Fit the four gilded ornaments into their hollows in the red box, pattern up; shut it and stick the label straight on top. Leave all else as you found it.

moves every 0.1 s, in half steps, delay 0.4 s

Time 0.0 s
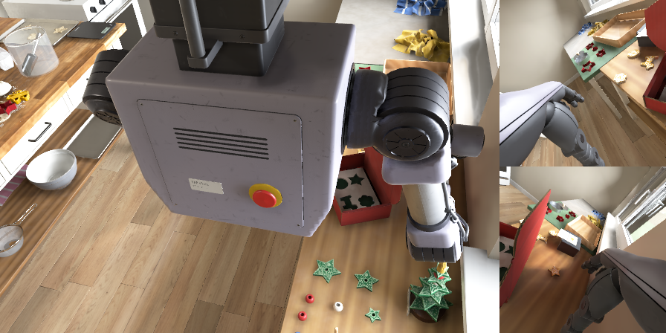C545 R618731467500600500529500596096t515488623i526605624m505606625r484606622l460602603e574679372 L506748527500600500471500404096t515512623i526395624m505394625r484394622l460398603e473668435

hold
R483498489502492500500 L489502513496500500500
R457496472506480498500 L474504537490500497500
R434494452512470499500 L446490543492500500500
R421492442514464499500 L422470532502500504500
R418492430514460501500 L413456513506500504500
R418492430514458501500 L417444512506500500500
R417498438518452503500 L431436518
R417510448520448507500 L451448515502500498500
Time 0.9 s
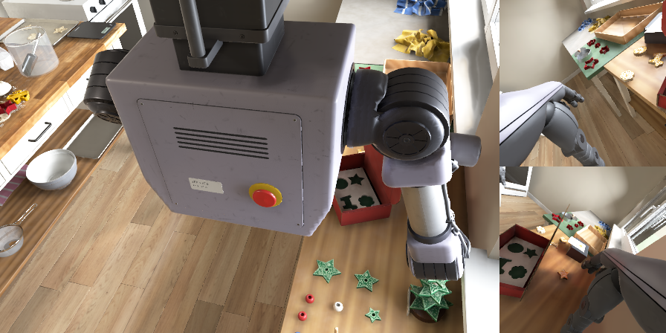C545 R608729461501600506514494599096t515488623i526605624m505606625r484606622l460602603e572679363 L498747534500600496471496404096t515512623i526395624m505394625r484394622l460398603e471664442

R432516462518450507500 L474466509
R447516473514460507500 L490484503
R467512484510474505500
R484506493504488502500
hold
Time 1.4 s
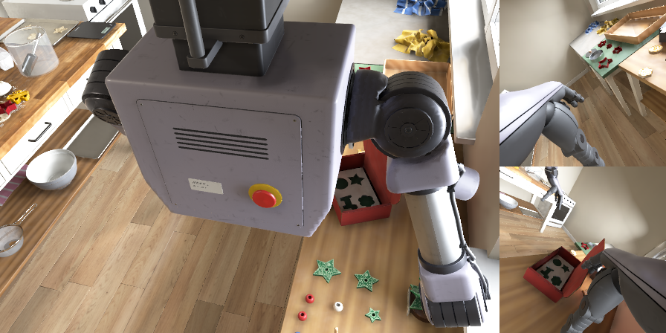C545 R587729445494598520474479594096t515488623i526605624m505606625r484606622l460602603e571675340 L481734537500600500471500404096t515512623i526395624m505394625r484394622l460398603e460672436

hold
hold
Lm500502500
Lm500519499r501511501l501502501
Lm500544485r504542494l505524507
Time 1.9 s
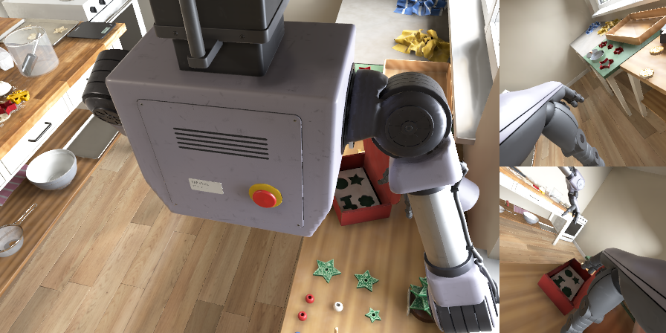C545 R580731443489596524460474588096t515488623i526605624m505606625r484606622l460602603e573674336 L480732538500600500471500404096t515512623i526395624m505394625r484394622l460398603e459672436

Li500501500m500555462r505563467l511553495
Lm500540457r503550447l512560467
Lm500517469r501521458l507537454
Lr500503480l501510466
Lm500501494r500501493l499498485
Lm500500496r500500495l500499494
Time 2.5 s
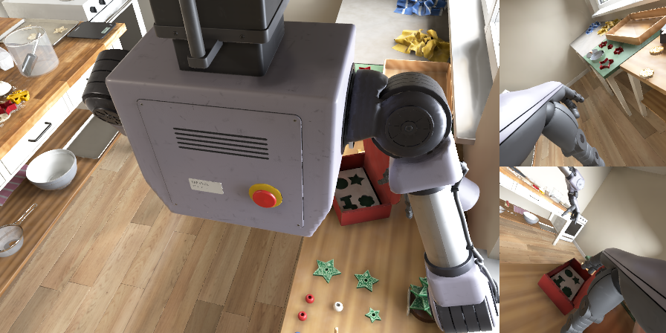C545 R581731443489596524460474588096t515488623i526605624m505606625r484606622l460602603e573674336 L480732537500600500471500404075t515512623i526396625m505448599r489451602l469440606e459672436

B500501499
B499503496
B498507491
R500500500 B497511487
B497515482
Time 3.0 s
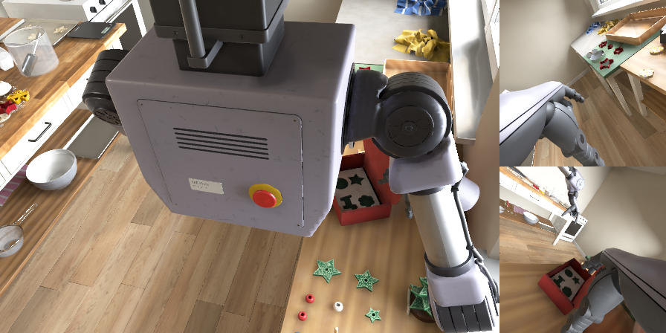C545 R581731443489596524460474588096t515488623i526605624m505606625r484606622l460602603e573674336 L480732537500600500471500404071t515512623i526396624m505457576r489461568l473462561e459672436

B496518478
B495522473
B494525469
B494528465
B494532461
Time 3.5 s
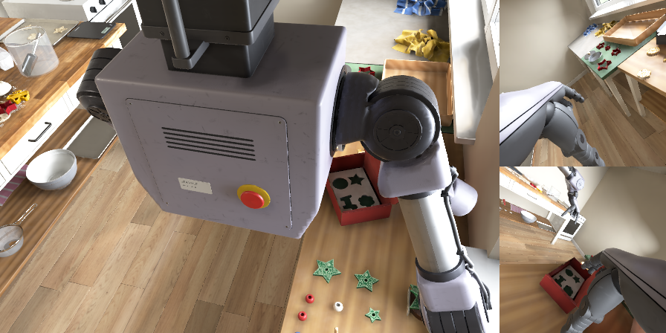C545 R579731440489596524463474589096t515488623i526605624m505606625r484606622l460602603e568674334 L482732538500600500468500405071t515512623i526396624m505456575r489460566l473462560e457672438

B493536457
B492539453
B492542449
B491544446
B491548442
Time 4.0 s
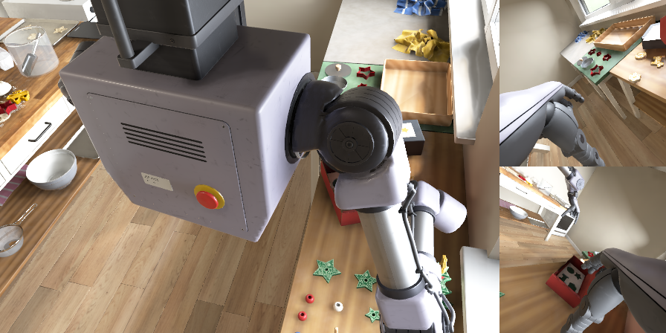C545 R573731431492596525473474593096t515488623i526605624m505606625r484606622l460602603e549674326 L488733539500600500457500410071t515512623i526396624m505456575r489460566l473462560e451672443

B490551437
B490554434
B490556431
B490559429
B489561426
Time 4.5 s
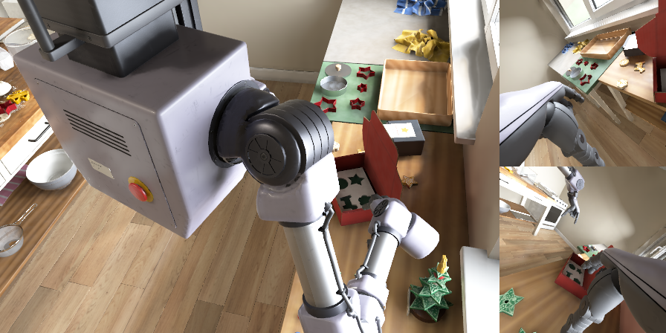C545 R560731418497596526491474596096t515488623i526605624m505606625r484606622l460602603e517674320 L497732540500600500441500419071t515512623i526396624m505456575r489460566l473462560e442672452

B489564422
B489566420
B489568418
B488569417
B488571414
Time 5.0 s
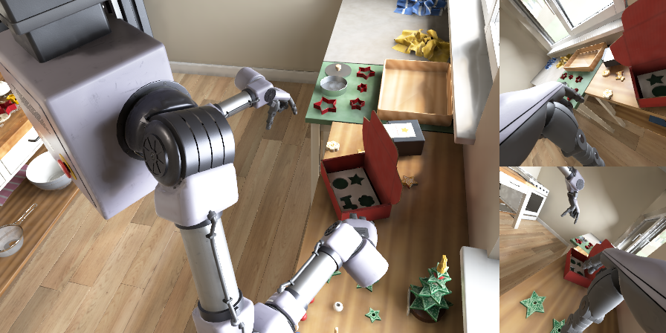C545 R540731405504596526515474595096t515488623i526605624m505606625r484606622l460602603e474674320 L508732539500600500423500436071t515512623i526396624m505456575r489460566l473462560e434672467

B488572412
B489574410
B489573411
B488575409
B488574410
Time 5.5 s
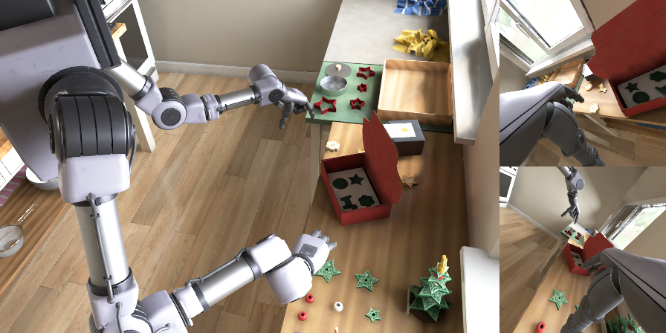C545 R512731396511596524542474587096t515488623i526605624m505606625r484606622l460602603e425673334 L521733534500600500408500462071t515512623i526396624m505456575r489460566l473462560e430672486

B488575409
B488576408
B488576408
B488575409
B488574410
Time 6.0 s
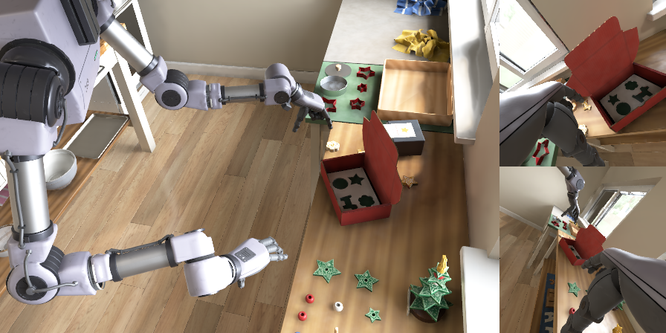C545 R481731396518596519568474569096t515488623i526605624m505606625r484606622l460602603e378673366 L534733524500600500400500493071t515512623i526396624m505456575r489460566l473462560e432672508

B488574410
B488573411
B488575409
B488572413
B488572413
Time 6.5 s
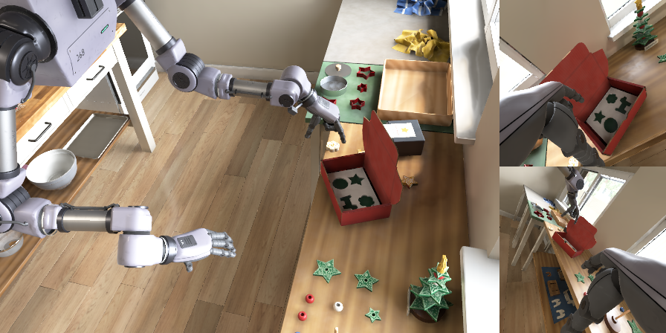C545 R448731409524596512588474540096t515488623i526605624m505606625r484606622l460602603e339673421 L543733509500600500404500529071t515512623i526396624m505456575r489460566l473462560e443672532

B488571414
L502500502 B489567419
B489566419
B489564421
B489562424
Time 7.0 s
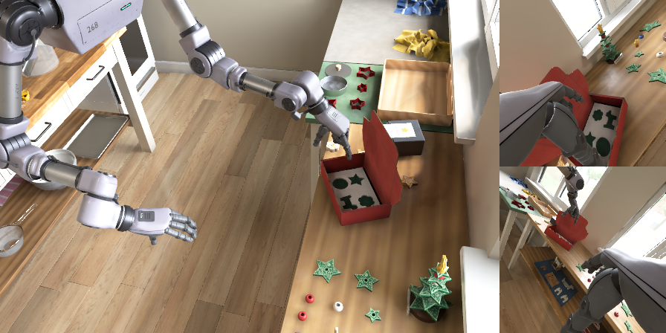C545 R424731429526596504596474510096t515488623i526605624m505606625r484606622l460602603e325673474 L546733494500600500418500558071t515512623i526396624m505456575r489460566l473462560e458672547

B490560427
B490557431
B490556432
B490553436
B491549440
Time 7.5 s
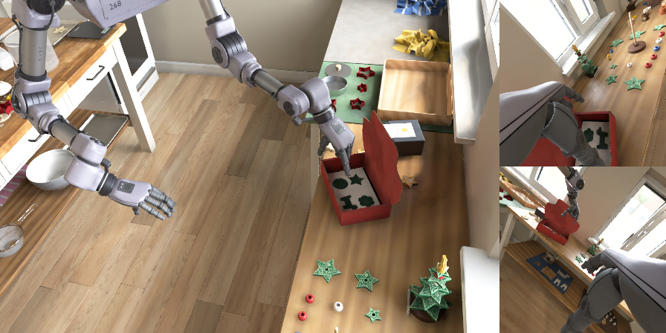C545 R410731449526596497595474485096t515488623i526605624m505606625r484606622l460602603e325674514 L544733481500600500436500577071t515512623i526396624m505456575r489460566l473462560e472672555

B491548442
B491543447
B492541450
B492538453
B493535458
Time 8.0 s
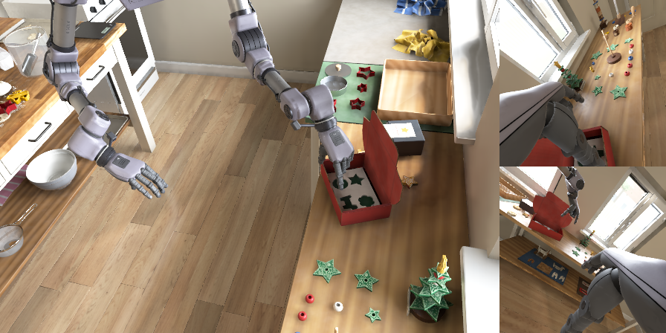C545 R403731471525596490589474463096t515488623i526605624m505606625r484606622l460602603e336674554 L541733470500600500456500590071t515512623i526396624m505456575r489460566l473462560e488672559

B493531462
B494527467
B495524470
B496520475
B496516480
